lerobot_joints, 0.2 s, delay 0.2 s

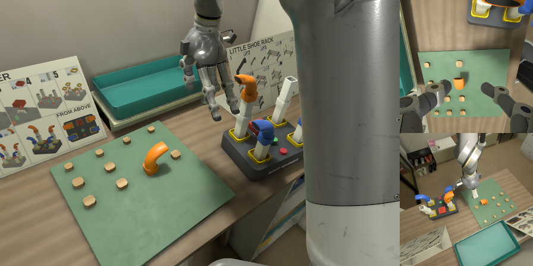R joints -39 24 -17 89 -12 80 132, 568 261 299, -1 4 -100, -72 -69 -2, 51, tips 0 -38 176, 30 123 158, 0 36 178, -30 125 157. Torso joints 843. Camera -29 191 706, 73 6 -69, 16 -98 8
{"j1.pos": -39.1, "j2.pos": 24.3, "j3.pos": -17.4, "j4.pos": 88.7, "j5.pos": -12.5, "j6.pos": 80.4, "j7.pos": 132.4, "grip.pos": 33, "thumb_x.pos": 0.0, "thumb_y.pos": -38.0, "thumb_z.pos": 175.7, "index_x.pos": 30.3, "index_y.pos": 123.5, "index_z.pos": 158.1, "middle_x.pos": 0.0, "middle_y.pos": 35.9, "middle_z.pos": 177.7, "ring_x.pos": -30.3, "ring_y.pos": 124.5, "ring_z.pos": 157.2, "t1.pos": 843.3}

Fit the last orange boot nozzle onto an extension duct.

{"j1.pos": -49.3, "j2.pos": 26.6, "j3.pos": -16.6, "j4.pos": 95.3, "j5.pos": -13.7, "j6.pos": 67.6, "j7.pos": 146.4, "grip.pos": 33, "thumb_x.pos": 0.0, "thumb_y.pos": -37.8, "thumb_z.pos": 175.6, "index_x.pos": 30.3, "index_y.pos": 124.7, "index_z.pos": 157.1, "middle_x.pos": 0.0, "middle_y.pos": 35.6, "middle_z.pos": 177.6, "ring_x.pos": -30.3, "ring_y.pos": 124.2, "ring_z.pos": 157.6, "t1.pos": 843.2}
